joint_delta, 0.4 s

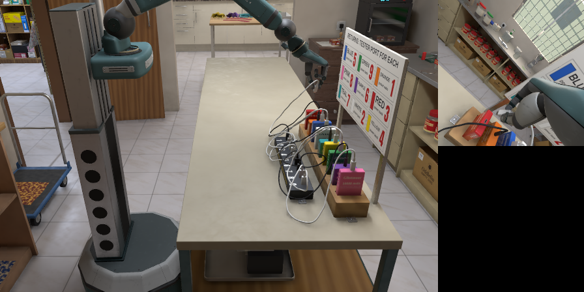R joints 11 55 73 11 -8, 781 -123 224, 6 -10 -99, 99 -7 7, 1, tips 15 35 125, 16 57 126, 7 45 62. Torso joints 800. Base. Camera 371 -1413 639, 3 89 -45, 100 -4 -1

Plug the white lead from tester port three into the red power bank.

R505526452522489499t501510497i502490497m500501500 B500500500
